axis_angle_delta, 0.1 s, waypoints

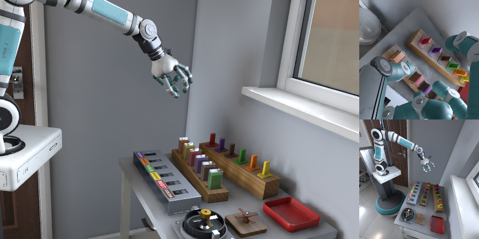R 554 353 289, 52 23 -83, 40 -92 0, 38, tips 0 -24 146, 63 -21 147, 17 23 147, -17 23 147, 20 7 93. Base. Camera 627 -880 559, -5 95 -30, 99 7 8

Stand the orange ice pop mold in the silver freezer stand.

position: 0.0 0.0 -2.1; rotation: -0.79 0.56 0.24 0.3; gripper: 3.9; thumb: 0.0 0.0 0.0; index: 0.0 0.0 0.0; middle: 0.0 0.0 0.0; ring: 0.0 0.0 0.0; little: 0.0 0.0 0.1
base: 0.0 0.0 0.0
